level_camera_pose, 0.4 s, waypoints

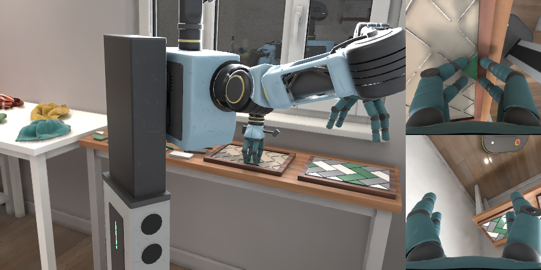R 388 231 873, 0 100 0, -54 0 84, 112, tips 19 -66 131, 19 66 131, -19 66 131, -19 -66 131. L 198 470 1289, -6 99 -13, -42 -14 -89, 19, tips 19 18 131, 19 -17 131, -19 -17 131, -19 17 131. Base. Camera 506, 1 28 96, 100 -3 0
R597558468500600500446500584112t500500500i500500500m500500500r500500500 L550618572494599487458486411019t500500500i500500500m500500500r500500500 B500500500

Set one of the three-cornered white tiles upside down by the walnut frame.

L538612582496599489464489407019m500501500
